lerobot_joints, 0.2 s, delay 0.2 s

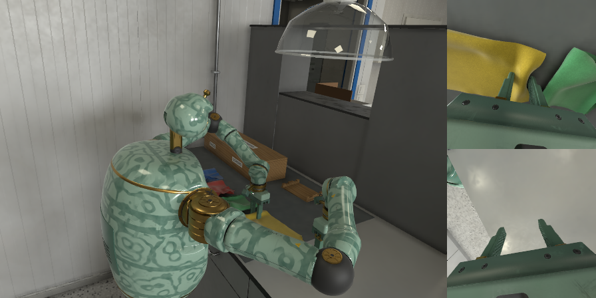R joints 97 70 -78 115 -129 124 -87, 424 -342 1040, -1 0 -100, 100 -1 -1, 68. L joints 117 17 -130 98 -90 63 -124, 477 90 915, 1 -2 -100, -8 100 -2, 30. Torso joints 316. Base. Camera -259 -858 1644, 48 81 -34, 87 -49 5
{"right_j1.pos": 96.6, "right_j2.pos": 69.5, "right_j3.pos": -78.4, "right_j4.pos": 114.6, "right_j5.pos": -129.0, "right_j6.pos": 124.1, "right_j7.pos": -87.4, "right_grip.pos": 62, "left_j1.pos": 117.4, "left_j2.pos": 16.8, "left_j3.pos": -129.7, "left_j4.pos": 98.0, "left_j5.pos": -89.9, "left_j6.pos": 63.4, "left_j7.pos": -123.8, "left_grip.pos": 27, "t1.pos": 315.9, "forward.pos": 0.0, "left.pos": 0.0, "turn_left.pos": 0.0}

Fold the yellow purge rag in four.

{"right_j1.pos": 96.7, "right_j2.pos": 69.5, "right_j3.pos": -78.4, "right_j4.pos": 114.5, "right_j5.pos": -129.0, "right_j6.pos": 124.1, "right_j7.pos": -87.5, "right_grip.pos": 62, "left_j1.pos": 116.9, "left_j2.pos": 16.2, "left_j3.pos": -129.6, "left_j4.pos": 97.6, "left_j5.pos": -90.1, "left_j6.pos": 63.1, "left_j7.pos": -123.2, "left_grip.pos": 20, "t1.pos": 315.7, "forward.pos": 0.0, "left.pos": -0.2, "turn_left.pos": 0.0}
